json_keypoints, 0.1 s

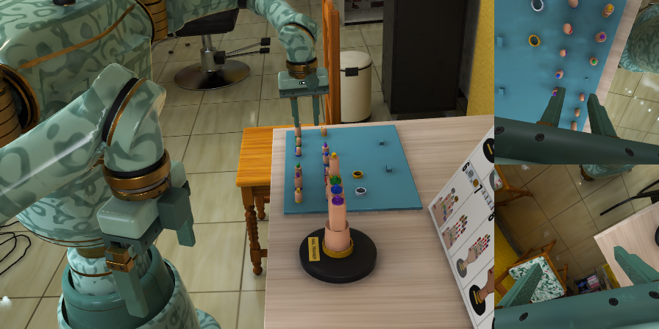R 440 -363 1045, 0 0 -100, 0 100 0, 110. L 417 324 887, 3 0 -100, -96 -29 -2, 35. Base. Camera 741 -744 1463, -36 77 -52, 93 36 -11
{"right": {"points": [439.8, -362.7, 1164.5, 439.8, -427.6, 1044.5, 439.7, -297.6, 1044.6]}, "left": {"points": [413.6, 324.6, 1006.6, 390.5, 316.1, 886.0, 442.9, 332.0, 887.2]}, "base": [0.0, 0.0, 0.000]}

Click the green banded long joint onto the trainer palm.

{"right": {"points": [439.8, -362.5, 1164.5, 439.9, -427.6, 1044.5, 439.8, -297.6, 1044.4]}, "left": {"points": [392.9, 367.3, 986.1, 369.6, 359.0, 865.5, 422.1, 374.5, 866.8]}, "base": [0.0, 0.1, 0.000]}
